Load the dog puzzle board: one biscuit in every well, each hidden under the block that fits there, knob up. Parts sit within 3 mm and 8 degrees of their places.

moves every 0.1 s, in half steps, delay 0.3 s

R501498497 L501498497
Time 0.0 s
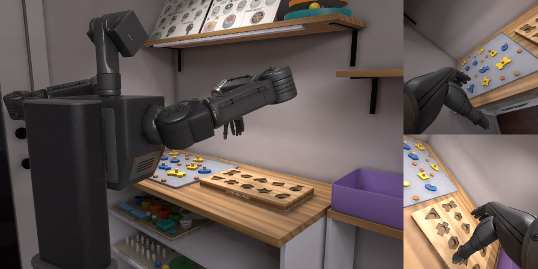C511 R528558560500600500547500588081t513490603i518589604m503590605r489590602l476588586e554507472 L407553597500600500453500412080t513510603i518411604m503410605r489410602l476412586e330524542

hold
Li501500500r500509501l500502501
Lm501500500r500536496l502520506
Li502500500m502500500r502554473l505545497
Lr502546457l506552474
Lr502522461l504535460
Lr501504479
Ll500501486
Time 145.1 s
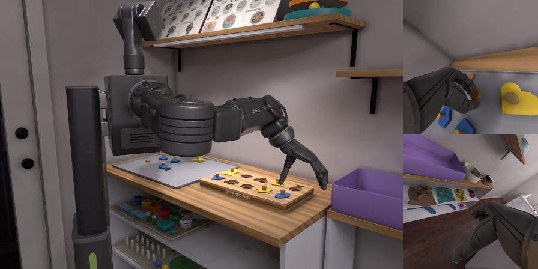C511 R563567438500600500598500480081t513490603i518589604m503590605r489590602l476588586e494522382 L479606698500600500509500400018t512476604i520444605m506446604r492467550l482466545e429532629

L594492342497574499500
L589498335497576499500
L586500332497576499500
L581500330497576499500
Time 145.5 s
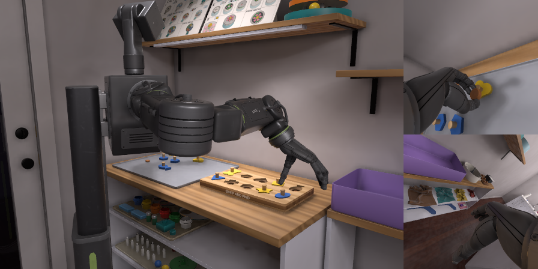C511 R563567438500600500598500480081t513490603i518589604m503590605r489590602l476588586e494522382 L493599677499600501475501403019t513476604i520444605m506446604r492465548l482466543e422527629

L578500329497578499500e522512502
L573500327497578499500e531512503
L568500324500578500500t503491498r500499499e538518502
L563500322500580500500
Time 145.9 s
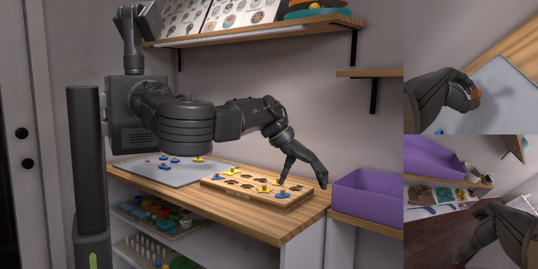C511 R563567438500600500598500480081t513490603i518589604m503590605r489590602l476588586e494522382 L507599650500600501438500422019t513476604i520444605m506446604r492465547l482465543e422527629

L558500322500580500500
L553500320497582499500m500501500
L548500319497582499500t501491498
L544500323497582499500
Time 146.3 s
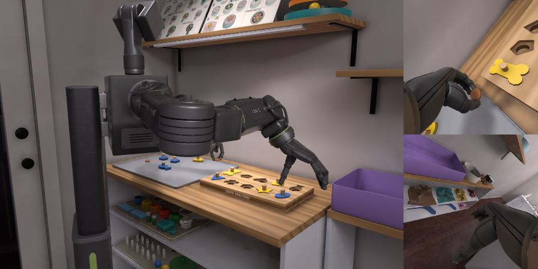C511 R563567438500600500598500480081t513490603i518589604m503590605r489590602l476588586e494522382 L519599623500600501410500456019t514476604i520444605m505446604r492464547l482465543e427530629

L538500332498578501500t501492498
L530512354498568501500e579530483
L521532386498554501500
L513546424499536498500t501493498i499507498
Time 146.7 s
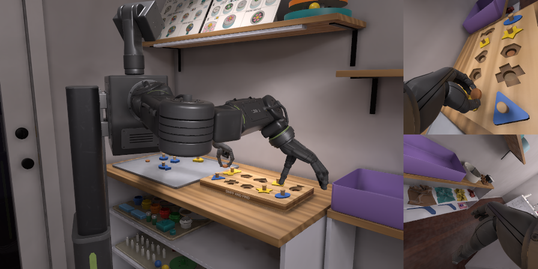C511 R563567438500600500598500480081t513490603i518589604m503590605r489590602l476588586e494522382 L527599594500600501400500499019t514476604i520444605m506446604r492464547l482465543e437536628

L505550459
L500544483499508498500
L499538496t501491498
L497530499t501490497i498508498
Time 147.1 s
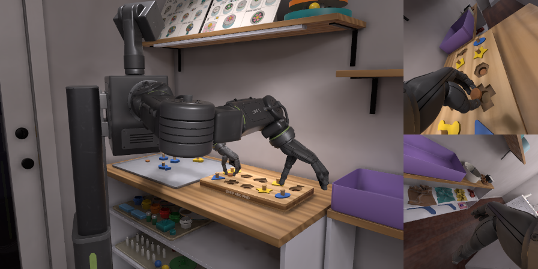C511 R563567438500600501598500480081t513490603i518589604m503590605r489590602l476588586e494522382 L531604576500600501404500528019t514477604i520444605m506446604r492464547l482465543e448541626

L500522500t501489497
L500514500i498509498m500502499
hold
Lm500503499
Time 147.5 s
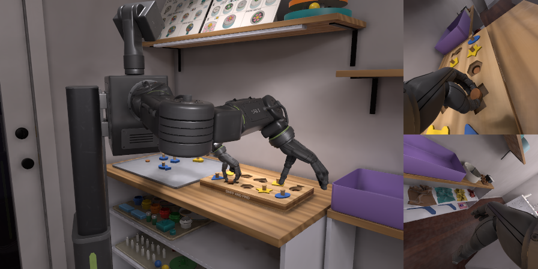C511 R563567438500600501598500480081t513490603i518589604m503590605r489590602l476588586e494522382 L531610575500600500405500530019t513476604i520444605m506446604r492464547l482465543e450544624

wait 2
L497498503
L499498507t501494499i500506499m500501500
Lt500498500i500502500m500501500
Lt500501500i500499500m500499500
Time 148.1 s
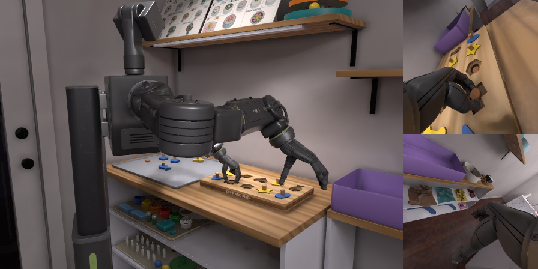C511 R563567438500600501598500480081t513490603i518589604m503590605r489590602l476588586e494522382 L531612575500600500405500530018t513476604i519444606m506447604r492464547l482465543e450545624

Lt500501500
Lt500501500i499498500m500498500
Lt500502500i500497500m500497500
Lm500497500
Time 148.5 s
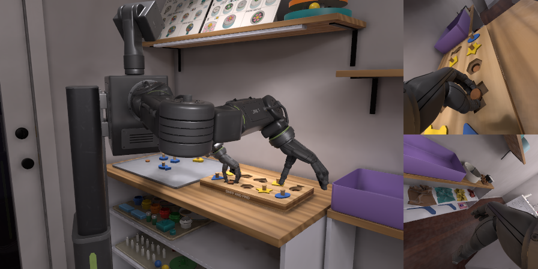C511 R563567438500600501598500480081t513490603i518589604m503590605r489590602l476588586e494522382 L531612576500600500405500530020t513478605i520443606m506447604r492464547l482465543e450545624

hold
hold
hold
L498496501t500502500i500499500m500499500
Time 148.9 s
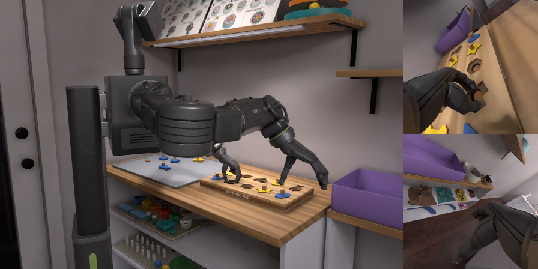C511 R563567438500600501598500480081t513490603i518589604m503590605r489590602l476588586e494522382 L531612576500600500405500530025t513479604i520440606m506444604r492464547l482465543e450545624

L498480501t500505500i500496500m500495501r500500503l500500501
L498460505500498500500i500497500m500494501r500501503l501502504
L495438526500488500500r500502506l500501503
L492428555500476500500r500501504
L484440599500456500500i500500499r500500503l501501503
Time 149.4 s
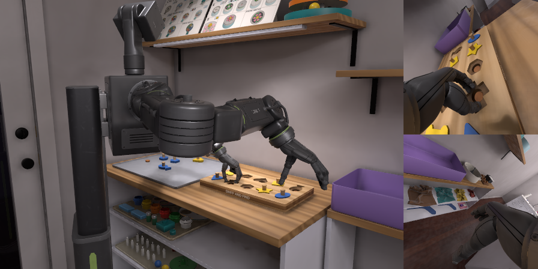C511 R563567438500600501598500480081t513490603i518589604m503590605r489590602l476588586e494522382 L531610576500600500405500530031t513483604i520437606m506440605r492464548l481465543e450544624

L472464636500438500500r500500503
L459484667500426500500r500500502e425456517
L447494680500420500500l500500502
L431498685500418500500r500500501
